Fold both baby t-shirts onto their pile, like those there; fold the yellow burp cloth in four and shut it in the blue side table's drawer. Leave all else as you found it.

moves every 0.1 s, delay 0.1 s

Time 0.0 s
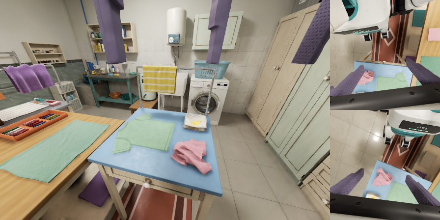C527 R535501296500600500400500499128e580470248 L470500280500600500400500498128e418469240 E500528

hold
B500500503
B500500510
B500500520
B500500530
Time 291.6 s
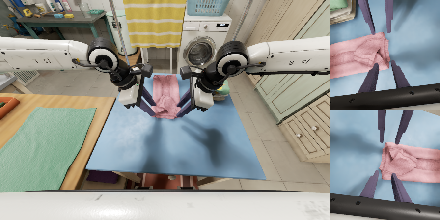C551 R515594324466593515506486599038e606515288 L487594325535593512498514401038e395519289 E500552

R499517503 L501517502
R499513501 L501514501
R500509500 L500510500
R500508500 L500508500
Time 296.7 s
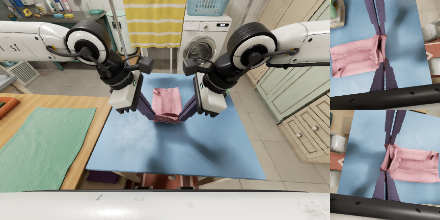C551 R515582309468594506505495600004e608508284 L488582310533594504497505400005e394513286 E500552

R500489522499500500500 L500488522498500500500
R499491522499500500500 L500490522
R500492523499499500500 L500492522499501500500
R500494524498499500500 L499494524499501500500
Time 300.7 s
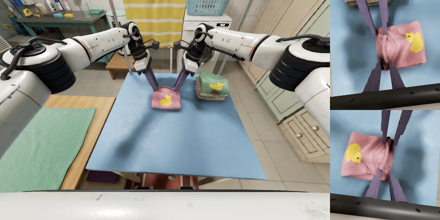C551 R514599368467594497503504600024e571529305 L487600368532594494496495400024e434532304 E500552

R500500505 L500499506504499499500
R500500506501500500500 L501499507
R500500507 L500500507500500500500
R501500507 L501500506
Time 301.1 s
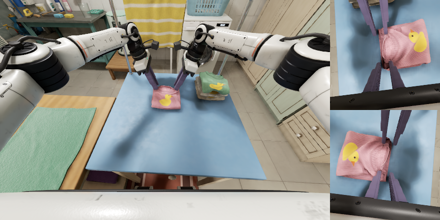C551 R514599370468595501503500600024e573528304 L487599371533594499496500400024e431531304 E500552

R500499506 L501499506
R499497506 L500498507
R500491505 L500492504
R500484502 L500484502
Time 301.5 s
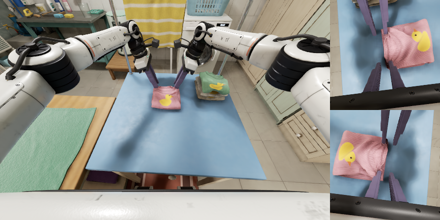C551 R514598373467595501503500600024e569529305 L487598373533595499496500400024e437532305 E500552

R500480500 L500480501
R500481499500500500503 L500481499500500500504
R500485491501500500500 L500484491501500500500
R499488481503501500507 L499488482502500500507
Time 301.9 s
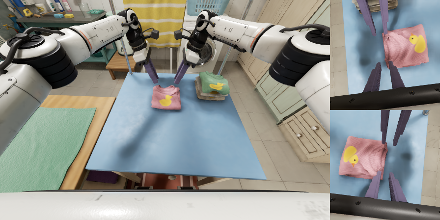C551 R514590373467594501503500600024e569526305 L487590373533595499496500400024e438528304 E500552

R500489476503501500500e534482491 L498490478503499500500e458486492
R500490475502500500503 L499490477503499499503e464486492
R499492476502500500500 L500492477503500499500e471488492
R499494477503500500500 L500494478502500500500
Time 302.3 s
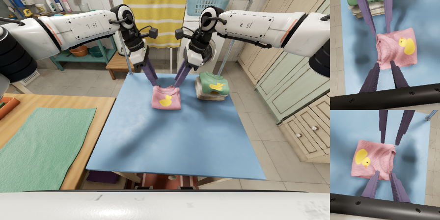C551 R514586362468594506504495600034e582519301 L487586364533594504498505400034e421522302 E500552

R500497478502500500500 L500497478502500500500
R501501480502500500505 L500500480502500500505
R501503481502500500500 L500503481501500500500
R501505481501501499500 L501505482501500500500
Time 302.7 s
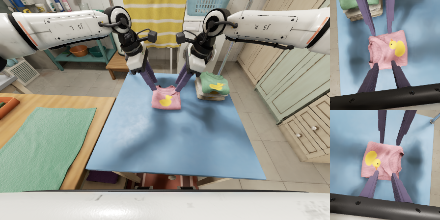C551 R514585353468594511505490599039e591515297 L487585354532594508498509400039e411519298 E500552

R501505482501501499500 L501505482502500500500
R501505482502500500504 L500505481502500501505
R502505481502500500500 L501505481502500500500
R502505481502500499503 L501505482502500500500
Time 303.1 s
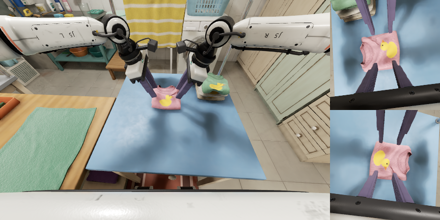C551 R515587345469594514506487599043e597514294 L487587346532594511498513401044e405518295 E500552

R501505482502500499500 L500505482
R501505483 L501505483501499500500
R501503489500500500500 L501503490
L500501497501500500503
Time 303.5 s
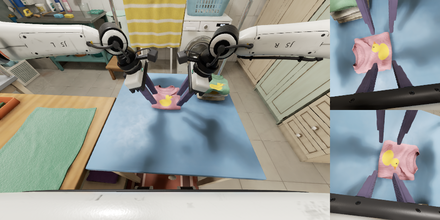C551 R515590337470594516506485599046e601513291 L488589339532594514499515401044e401517293 E500552

R500500500500500500500
L500500500
hold
hold
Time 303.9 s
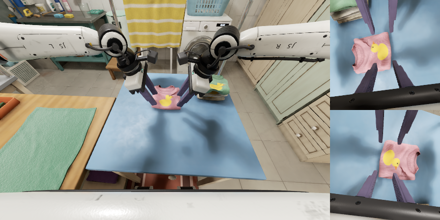C551 R515589337470594516506485599046e601513291 L488589338532594515499516401047e401517292 E500552

hold
R497510500501500501500e498500501 L500510501
R495520500502500502500 L500519502501500498500e499508501
R495523501502500502500 L500523503502500497497e495509499
R495521501502500502500 L500522503503500498500
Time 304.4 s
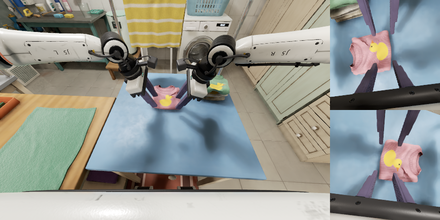C551 R514595337468593518506483598046e601513291 L488595339533593516499517401047e401519293 E500552

R497516500 L500517502502500499497
R499511500 L500511500500500500497
R500509500 L500508500500500500500
R500509500501500500493 L500508500500500500495
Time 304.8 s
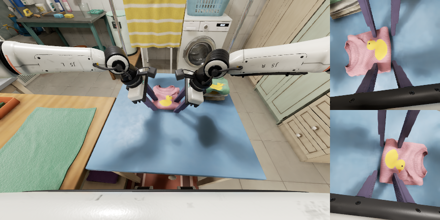C551 R513602337467592519507482598046e600517293 L488601340535592517499519402044e400522293 E500552

L500506501
R500505501500500500486 L500503502500500500492
R500505503 L500503503
R500503506500501500492 L500502503500500500493
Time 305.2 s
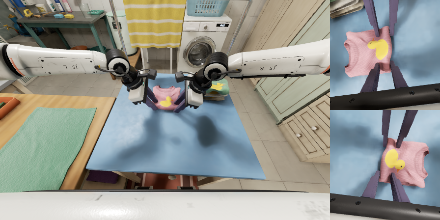C551 R513603337466592520506482598033e600518293 L488603340535592517499519402032e400523294 E500552

L500502504
R500503503500500500493 L500502503500500500494
R500503504 L500502503
R500502503500500500495 L500502503499500500495
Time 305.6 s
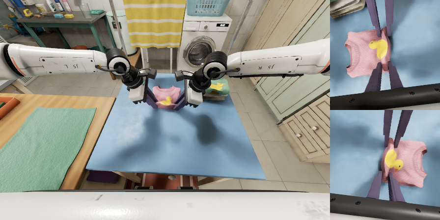C551 R513603339467592520507482598019e600518294 L488603341535592518499519402019e401523294 E500552

R500502503 L500502503
R501503502500500500493 L500502502500500500493
R501503502500500500493 L499502503500500500493
R501503502 L499503503
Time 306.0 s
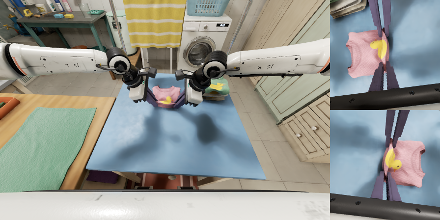C551 R513603340466592520507481598008e599518294 L488603342535592518499519402009e401524294 E500552

hold
hold
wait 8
R501498502502501499500 L499498502502499500500
R501492503504501499500 L499492503504499500500
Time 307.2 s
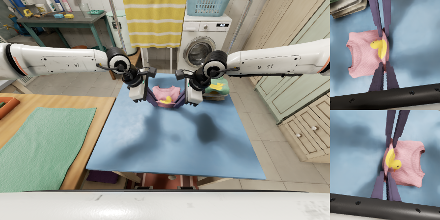C551 R513603340466592520507481598008e599519294 L488603343536592517499519402009e401524294 E500552

R500489503505501500500 L500488503505499500500
R500487503505501500500 L501487503505499499500
R500486504505501500500 L500486503505499499500
R500486505505501500500 L500486504505499499500
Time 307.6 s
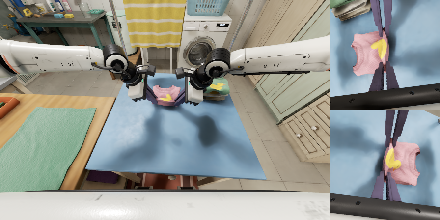C551 R513598341467590527508474596008e600516292 L488598344536590524501526403008e399521292 E500552

R501486505506501499500 L501486505506499499500
R501485507506501499500 L500484507507499499500
R500484508506501500500 L500483508507499499500
R500483508507501500500e501490496 L500484509506499499500e498491497
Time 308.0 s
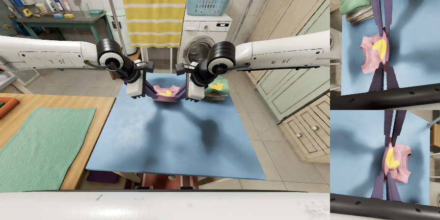C551 R513592344468588535509466593008e601512291 L488591346537587533503535406008e397519291 E500552

R500483508507501500500e501490496 L501484508506499499500
R500483508507501500500e502492496 L500483508507499499500
R500484509507501500500e501493497 L500483509507499499500
R500483509507501500500 L501483508506499499500
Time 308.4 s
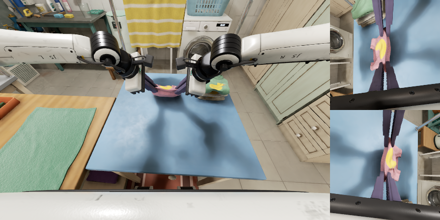C551 R513584347468584545511456589008e602509289 L488584350537583542505544410008e396515289 E500552

R500484508506501500500 L501484508506498499500
R501484508506502500500 L500484509507498499500
R501483509507501500500 L500483509507499499500
R501482509507501500500 L501482508507499499500
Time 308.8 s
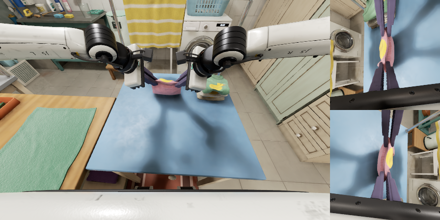C551 R513577351470579554513448584008e602506288 L488577354537577551508552415008e396513288 E500552

R502482508506501500500 L502482508505499499500
R502481508504501500500 L502481509504499500500
R502480509503501500500 L502480509504500500500
R503480509504501500500 L503481508504500499500
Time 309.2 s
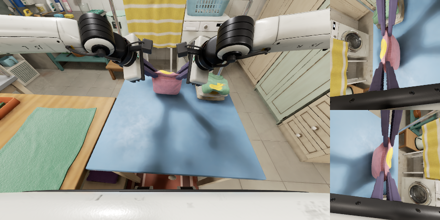C551 R514569355470574561514441579008e603504287 L489568357537573558509559420008e396511287 E500552

R503480509504500500500e500491495 L503481509503499499500e503491499
R503480509504500500500 L503479509503499499500
R503480509504501500500 L502479509504500499500
R503480509504501500500 L502480509504500499500
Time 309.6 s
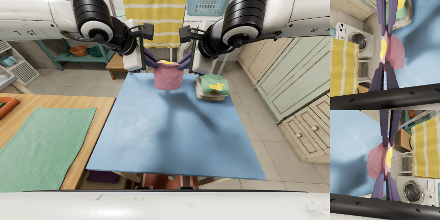C551 R515560359471570565514436576008e603501285 L490560361538569562511563423008e397508287 E500552

R503481509503501500500 L504481509504499499500
R505482508503501500500 L505482507504499500500
R506483507503500500500 L506484507503500500500
R507485506503500500500 L508485507502500499500
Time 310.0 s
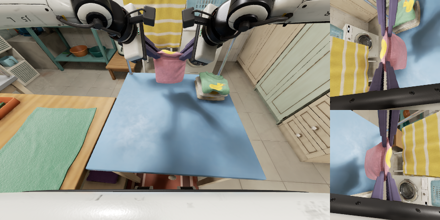C551 R517551363472567569516433572008e603499283 L492551365538565566512567427008e399506287 E500552

R508487506 L509486506502500499500
R510487506502501500500 L510487505502500499500
R511487505 L510487505
R510487505502500500500 L510487505502500499500
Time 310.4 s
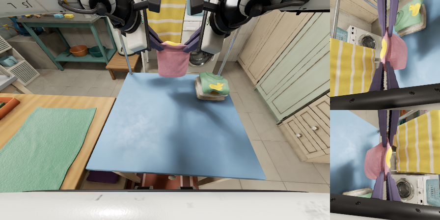C551 R521545365472565571516430570008e605499281 L495545368539563568512569429008e402504289 E500552

R510488505502500500500 L510488505e509492501
R509489505 L509489504502499499500
R506492503501500500500 L505493503
L502498501
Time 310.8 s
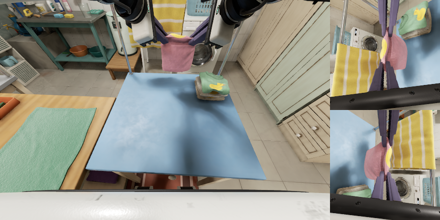C551 R525540368472563572516429568008e608498279 L500539370539561569513571431008e406501290 E500552

L500500500
hold
hold
hold
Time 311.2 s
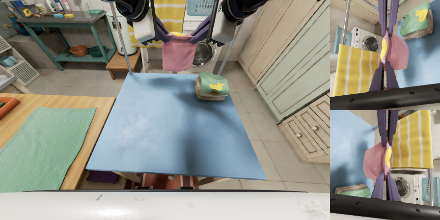C551 R525539368472563573516428568008e608498279 L500539370539560570514571431008e407501290 E500552

hold
hold
hold
hold
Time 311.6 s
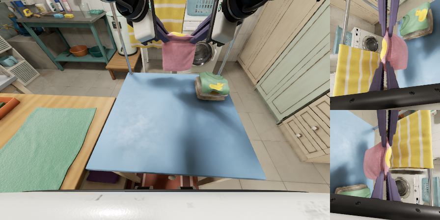C551 R525539368472563573516428568008e608498279 L500539370539560570514571431008e407501290 E500552

hold
R508499502e503498496 L508499502
R516499504501501499500 L516498503
R520498504 L520498504501500500500
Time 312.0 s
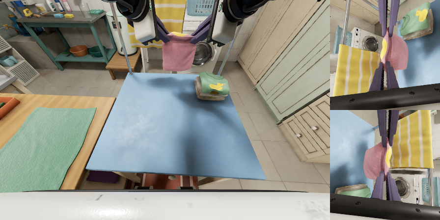C551 R527539368472563573516428568008e609498278 L502539371539560570514571431008e408501290 E500552

R520499503 L519498504
R519498504501500500500 L519498504501500499500
R518498504 L519498503
R519498504 L519498503
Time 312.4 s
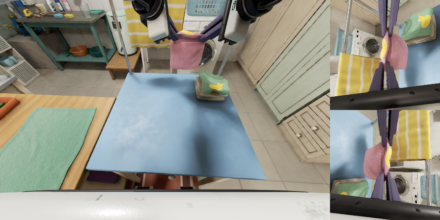C551 R535538370473562574516427567008e613500275 L510538372539559570514572432008e416500293 E500552

R519498504501501499500 L518497504501500500500
R519498504 L518498504502500499500
R519498504 L518498504
R518499505501500500500 L518499504
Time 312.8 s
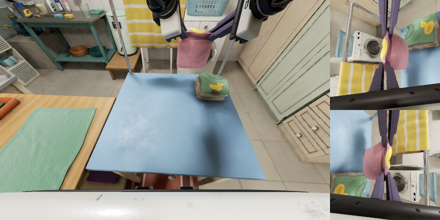C551 R544537372474561574516427566008e617503272 L518537374540558571515572433008e423500296 E500552

R517500505 L518499504
R516500505 L517500506501500500500
R516500506501501499500 L516501506
R515501507e503501496 L515501506501500499500
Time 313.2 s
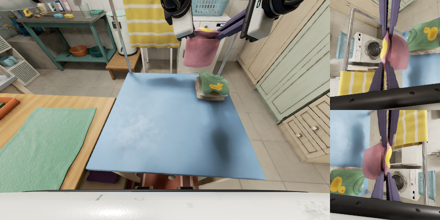C551 R551537374474561575516426565008e620506269 L526537376540558572515573433008e431501297 E500552

R515502507e503502496 L515501507
R515502507501500500500e503504497 L514502507
R515503507 L514502507501501500500
R514502507 L514502507
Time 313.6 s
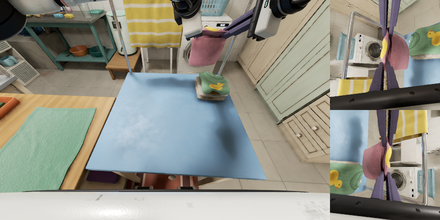C551 R558537377475560576515425565008e622507268 L533537379540557572515573434008e438502298 E500552

R514502508 L514502507501500499500
R515502508501501500500 L515502508
R515502507 L515503508
R514502507501500499500 L515502507501500500500
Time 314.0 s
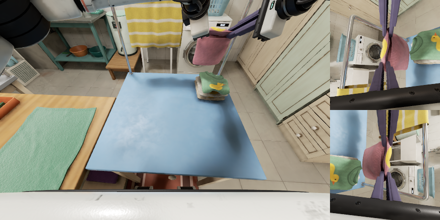C551 R565539380475560576516425564008e623509267 L539538383541556572515574434008e445504299 E500552

R514502507 L514501507502500500500
R514502507 L514502507
R515502508501501500500 L514503507501500499500
R515502508 L514502507
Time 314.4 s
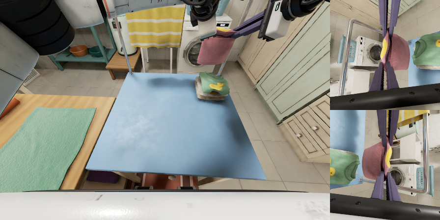C551 R571540384475559577515424564008e624510267 L546539386541555573515575435008e454507299 E500552

R513502507501500500500 L513502507
R508501504 L508501504
hold
hold
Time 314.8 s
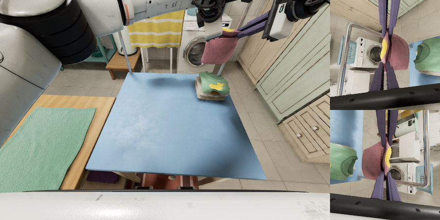C551 R576540386476559577516424563008e624512267 L551540389541554573516575435008e460510298 E500552

L500500500
hold
hold
R500500500
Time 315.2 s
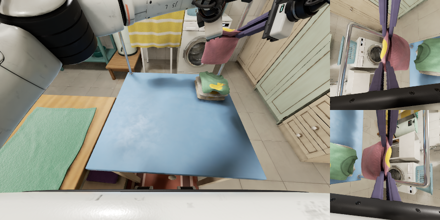C551 R576540386476558577516424563008e624512267 L551540389541554573516575436008e461510298 E500552

hold
hold
hold
hold
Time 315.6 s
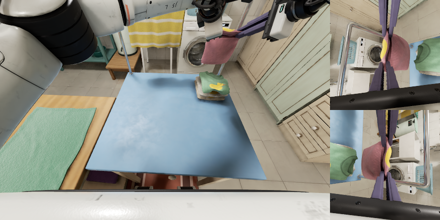C551 R576540387476558577515424563008e624512267 L551540389541554573516575436008e461510298 E500552

hold
hold
hold
hold
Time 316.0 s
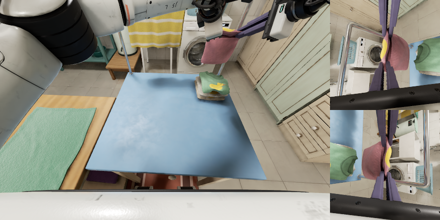C551 R576540387476558577516424563008e624512267 L551540389541554573516575436008e461510298 E500552

hold
R499506499 L499506499
R498512498 L499512499
R498515498 L499514499
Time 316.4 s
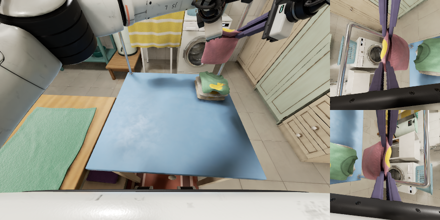C551 R576541386476558577516424563008e624512267 L551541388541554573516575436008e460510299 E500552

R498514498e502502498 L498513498
R499513497e502500497 L498513497
R499512496 L499513496
R499512494 L499512493
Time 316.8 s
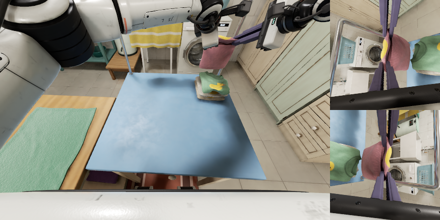C551 R575548385476558577516424563008e625514266 L550547388541554573516575436008e458512300 E500552

R499511492 L499510492
R499508490500499501500 L499509491500499501500e497496499
R499508489 L499509489e498494499
R500508489 L500507488500500501500
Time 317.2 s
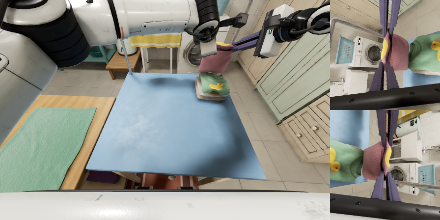C551 R575553382475558577516424563008e627516263 L550552384541554573516575436008e456512300 E500552

R500508489 L499507489
R499508489 L499508489500500501500
R500508489500500501500 L499509489
R500508489 L500508489
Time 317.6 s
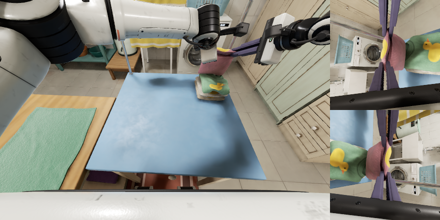C551 R575556377475558577516424563008e630518260 L550556379540555573515575436008e454510300 E500552

R499509489500499501500 L500508489500499501500
R499509489 L500508489
R500509489 L500508488
R500509489 L499509489
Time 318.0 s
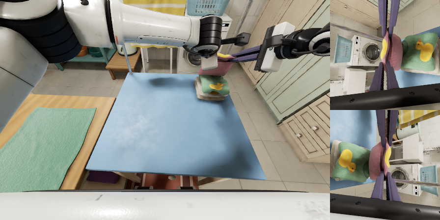C551 R575560372473558577516424563008e632521256 L550560374539555574515575436008e453510300 E500552

R499509489 L499510489
R500510489 L500511489
R500512489500500501500 L499512489
R499513489 L499513489
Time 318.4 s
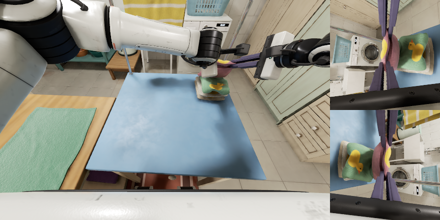C551 R575564367473558577516424563008e634523252 L550564369539555574515575436008e452511301 E500552

R499513489 L500513489
R499513489 L500513490
R500513490 L500513490
R500512491 L499513491
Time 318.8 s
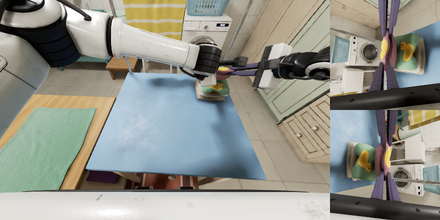C551 R574570362473557577517424563008e635526248 L549570364539555574515575436008e452513301 E500552

R499511492 L500512492
R499512493 L500511493
R500512493 L500511493
R500511493 L499511494e503501500
